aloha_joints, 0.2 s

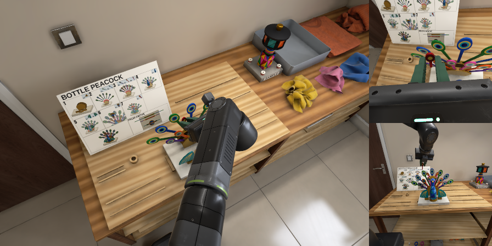R joints 45 9 90 49 63 -70, 444 -237 330, 72 22 -65, 20 -97 -11, 17. Torso joints 377. Base. Camera 112 -36 944, 46 -27 -85, -48 -88 2
[0.790, 0.161, 1.565, 0.849, 1.107, -1.225, 0.15, 0.377, 0.000, 0.000, 0.000]

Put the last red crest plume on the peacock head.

[0.961, 0.162, 1.653, 1.044, 0.997, -1.487, 0.11, 0.377, 0.000, 0.000, 0.000]
